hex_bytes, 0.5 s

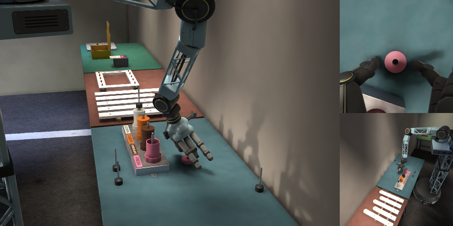R 79 747 1417, 32 93 19, 53 -1 -84, 76, tips 0 -51 176, 30 124 157, 0 49 178, -30 124 157. Camera 1576, 0 37 93, 100 -1 0

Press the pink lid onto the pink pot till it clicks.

7B98058E88008008009B480085C8018008008008007A2801800800800
